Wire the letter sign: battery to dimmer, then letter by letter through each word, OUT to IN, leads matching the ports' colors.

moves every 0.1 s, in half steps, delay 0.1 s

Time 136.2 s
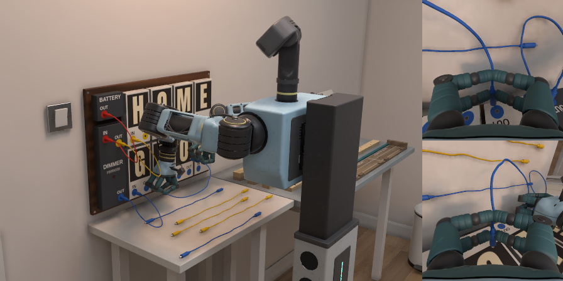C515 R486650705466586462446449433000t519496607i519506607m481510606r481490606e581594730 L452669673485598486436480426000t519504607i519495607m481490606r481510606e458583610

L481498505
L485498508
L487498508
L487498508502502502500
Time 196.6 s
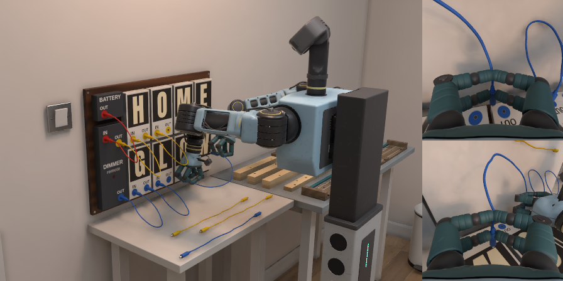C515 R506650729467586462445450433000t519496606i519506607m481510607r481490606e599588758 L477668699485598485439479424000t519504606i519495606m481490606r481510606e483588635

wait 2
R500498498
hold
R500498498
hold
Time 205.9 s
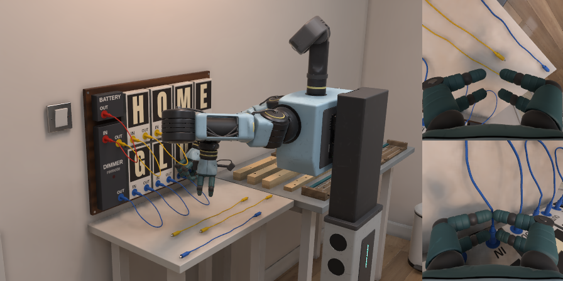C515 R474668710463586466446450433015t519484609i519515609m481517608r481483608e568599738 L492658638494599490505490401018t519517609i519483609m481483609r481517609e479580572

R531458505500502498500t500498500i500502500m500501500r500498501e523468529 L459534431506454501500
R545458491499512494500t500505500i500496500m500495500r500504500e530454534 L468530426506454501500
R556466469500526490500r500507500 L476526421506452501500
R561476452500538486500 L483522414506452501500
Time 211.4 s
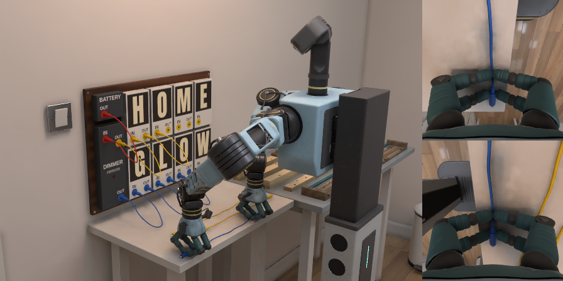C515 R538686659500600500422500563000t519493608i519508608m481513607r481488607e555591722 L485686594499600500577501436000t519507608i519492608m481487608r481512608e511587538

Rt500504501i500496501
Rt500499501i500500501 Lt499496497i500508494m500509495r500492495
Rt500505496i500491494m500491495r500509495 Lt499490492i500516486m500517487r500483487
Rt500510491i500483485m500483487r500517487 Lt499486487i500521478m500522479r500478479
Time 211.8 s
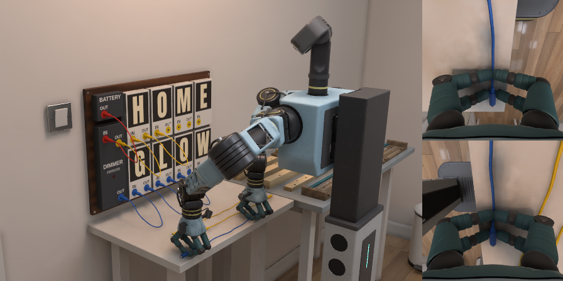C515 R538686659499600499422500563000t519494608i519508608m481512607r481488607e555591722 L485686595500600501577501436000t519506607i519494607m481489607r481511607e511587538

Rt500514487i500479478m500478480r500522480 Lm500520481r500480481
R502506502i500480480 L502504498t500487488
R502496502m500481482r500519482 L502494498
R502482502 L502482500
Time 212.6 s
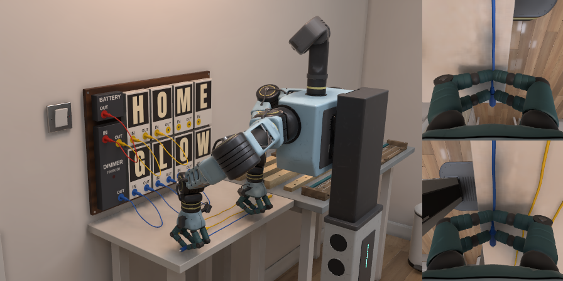C515 R538679660500600500422500563000t519495607i519506607m481510606r481490606e556586724 L484679594499600500577501436000t519505607i519495607m481490607r481509606e516586535

hold
R500498502
hold
hold
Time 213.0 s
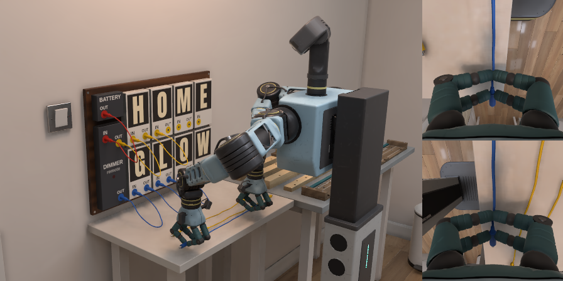C515 R537678660500600500422500563000t519495607i519506607m481510606r481490606e556585724 L484678594500600500577500436000t519505607i519495607m481490607r481509606e517586535

hold
R504500499
hold
hold
R504500501
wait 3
R499488516500494502500 L497490523500508500500
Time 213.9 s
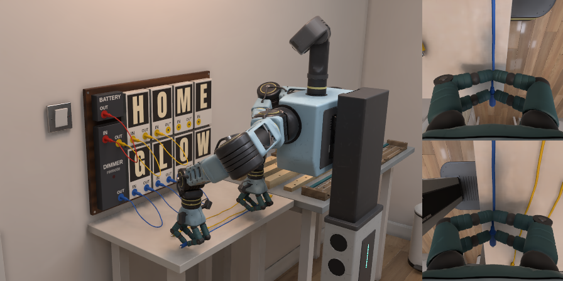C515 R538678660500600500422500563000t519495607i519506607m481510606r481490606e556585724 L484678594500600500577500436000t519505607i519495607m481490607r481509606e517586535

R493476533501486504500 L493480548500516500500
R488462554499478508500 L490468578500524500500
R484454567500472510500 L491460599500528500500
R481446576498468512500 L495452608500532500500
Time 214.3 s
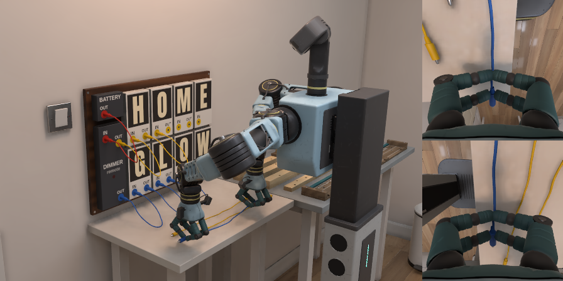C515 R536674666497600500417498556000t519496607i519506607m481510606r481490606e560580731 L483674603500600500571500429000t519505607i519495607m481490607r481509606e507588540

R480442580500466514500 L501446611500536502500
R480440582500464514500 L511440612500538502500
R482442582500464514500e571452554 L519438610502538500500
R488446581500462514500 L529442609502538500500
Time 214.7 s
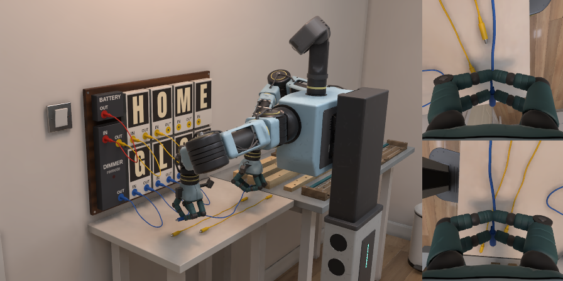C515 R532664680489599497408491537000t519496607i519506607m481510606r481490606e572572742 L483665622499600500554500416000t519505607i519495607m481490607r481509606e492588552

R494454578500462514500 L537450606500538500500e428488594
R507466574500460514500 L547462604500540500500e431484604
R517474570500458516500 L553474605500544500500e437484613
R527482569500456516500 L559484604502546502500e448490619
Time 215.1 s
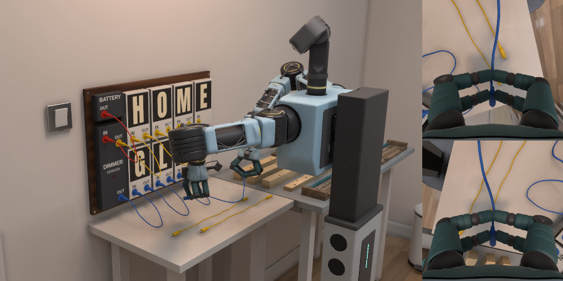C515 R531656693481598494403483515000t519496607i519506607m481510606r481490606e586567750 L489657641499600500533500406000t519505607i519495607m481490607r481509606e480586569

R531486566500456516500 L562490602502546502500e457494624
R532488566499456516500 L564492601502546500500e469494628
R532488564499456516500e616528531 L564492601500546500500e480496631
R532490566499454518500e621544524 L562492602500546500500e492496629
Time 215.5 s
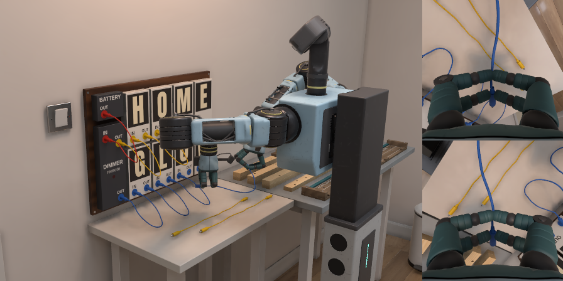C515 R535654705474596487404473490000t519496607i519506607m481510606r481490606e605569757 L499655659498600500506500400000t518505607i519495607m481490607r481509606e474585592

R532490566501454518500e618554514 L562492602502546500500e503500625
R533490568501454518500e614552505 L561492604502546500500e511500622
R533490568500456516500 L560494602502546500500
R531490568500456516500 L556496601502544500500
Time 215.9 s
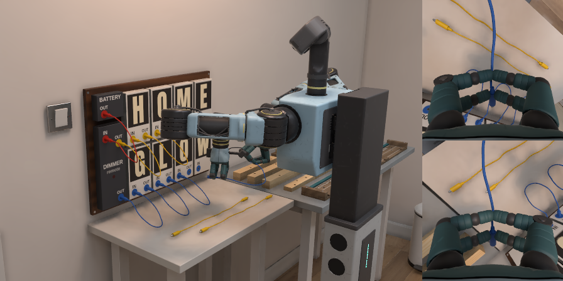C515 R540652716468592478414462465000t519496607i519506607m481510606r481490606e626578758 L509654677498600500478499402000t518505607i519495607m481490607r481509606e475585614

R525490567500456516500 L548498600502544500500
R507492570500460514500 L528506599502540500500
R489494573500466512500 L501514597502534502500
R463496575502472510500 L468528594504528501500e534514564
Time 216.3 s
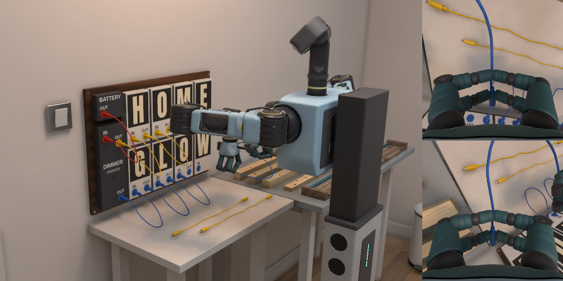C515 R543650729466589470429455446000t519496607i519506607m481510606r481490606e635581757 L516654695498600500454499411000t518505607i519495607m481490607r481509606e481587631

R445498573502478510500 L441538592504522499500
R431498576501482508500e429492513 L423544589502518500500
R428498574501484506500 L416546586502516502500
R432498569501486506500 L421546577502514502500
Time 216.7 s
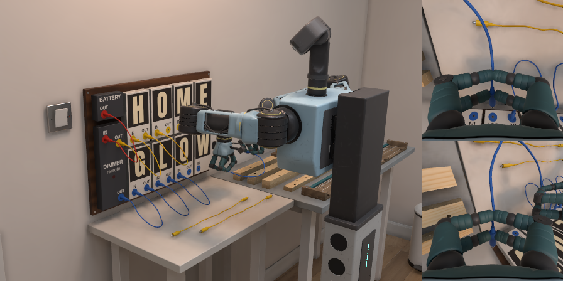C515 R534650742467587465439451437000t519496607i519506607m481510606r481490606e624580759 L507661712499600500442499418000t518505607i519495607m481490607r481509606e487591641

R440498558503488506500 L429540566503512504500
R461498536 L452526542
R480498515
L488504502504500501500
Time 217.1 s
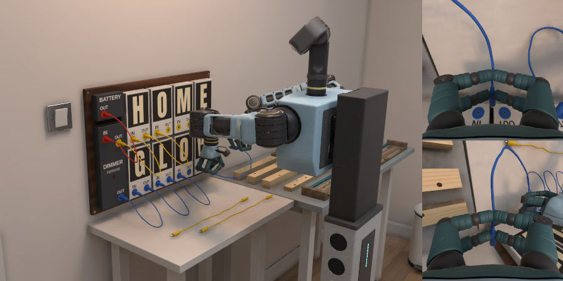C515 R525650752467587463445450433000t519496607i519506607m481510606r481490606e616581760 L497667723499600500437499422000t518505607i519495607m481490607r481509606e494595647

R499498496500500502500
hold
hold
hold
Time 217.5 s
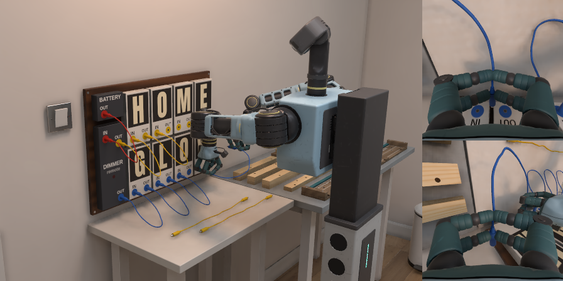C515 R524650752466586463445450433000t519496607i519506607m481510606r481490606e616582760 L496667723498600502437500422000t518505607i519495607m481490607r481509606e493595647

hold
hold
R499498496 L499498492
R499498494
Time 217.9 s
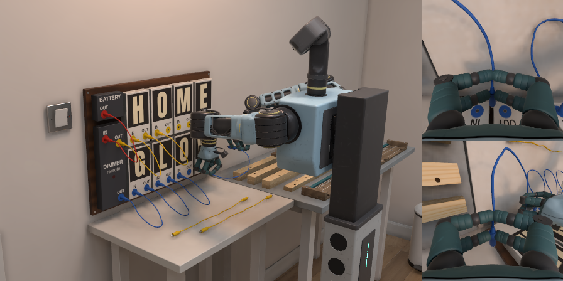C515 R524650752466586463446450433000t519496607i519506607m481510606r481490606e616582760 L496667723498600502437500422000t518505607i519495607m481490607r481509606e493595647

hold
hold
hold
L490502489
L481506481
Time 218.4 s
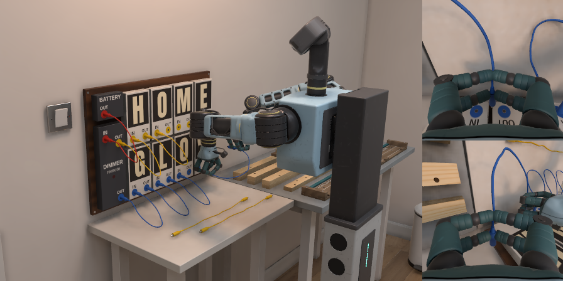C515 R524650751466586463446450433000t519496607i519506607m481510606r481490606e616582760 L496667722498600502437500422000t518505607i519495607m481490607r481509606e493595646

L470508478500502500500
L469508483
L470506492
L478502499
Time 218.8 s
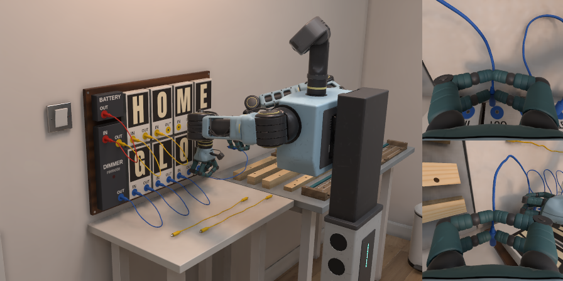C515 R524650751466586463445450433000t519496607i519506607m481510606r481490606e616582760 L491669720498600502436500423000t518505607i519495607m481490607r481509606e491596644

L483500505
L485498506
L485498508500500502500
L485498508501500504500
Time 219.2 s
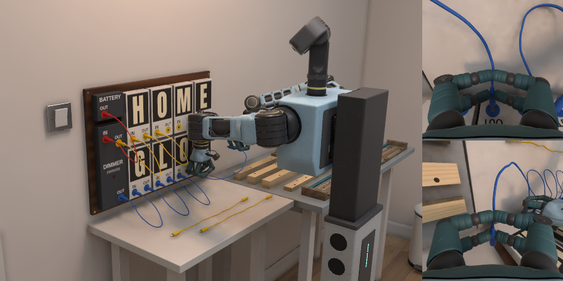C515 R524650751466586463445450433000t519496607i519506607m481510606r481490606e616582760 L487669721498600502436500423000t518505607i519495607m481490607r481509606e492597645

L485498508503500504500
L483498509505500503500
R500498498 L481498511505500503500
L480498513503500504500
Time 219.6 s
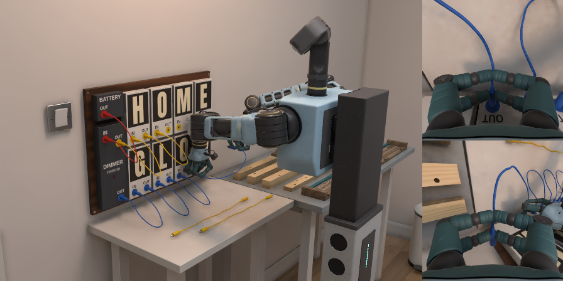C515 R524650751466586463446450433000t519496607i519506607m481510606r481490606e616582760 L486669722497600503436500423000t518505607i519495607m481490607r481509606e493597646

L479498511
hold
hold
hold
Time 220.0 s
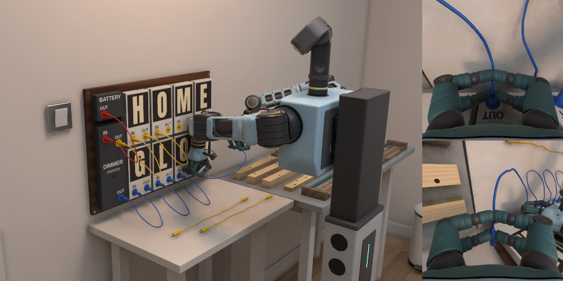C515 R524650751466586463446450433000t519496607i519506607m481510606r481490606e615582759 L484669723495600503436500423000t518505607i519495607m481490607r481509606e495597647

hold
L496498499e498490500
L503498493m500519482r500481483
L503498493t500493493i500513487m500514488r500486489
